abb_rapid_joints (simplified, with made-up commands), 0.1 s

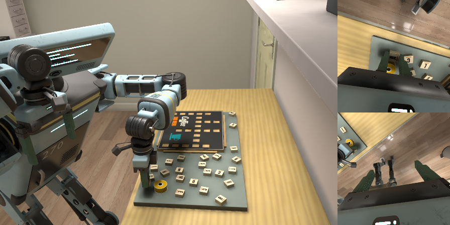R joints 162 50 -88 114 -51 109 -109, 367 -227 1136, 0 0 -100, 0 -100 0, 110. L joints 122 23 -93 112 90 -86 -68, 427 42 850, -1 -2 -100, -39 92 -2, 26. Torso joints 341. Base. Camera 929 -628 1505, -45 78 -44, 88 47 -7
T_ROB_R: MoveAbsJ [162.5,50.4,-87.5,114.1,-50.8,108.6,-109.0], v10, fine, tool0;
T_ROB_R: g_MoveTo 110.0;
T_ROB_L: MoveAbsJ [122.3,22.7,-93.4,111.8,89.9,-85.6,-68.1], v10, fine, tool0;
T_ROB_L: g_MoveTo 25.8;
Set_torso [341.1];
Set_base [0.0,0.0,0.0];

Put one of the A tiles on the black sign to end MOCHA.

T_ROB_R: MoveAbsJ [162.7,50.2,-87.4,113.9,-50.6,108.7,-108.9], v10, fine, tool0;
T_ROB_L: MoveAbsJ [125.0,26.8,-93.3,115.5,92.3,-86.0,-60.6], v200, fine, tool0;
T_ROB_L: g_MoveTo 0.0;
Set_torso [339.6];
Set_base [0.0,-0.2,0.0];
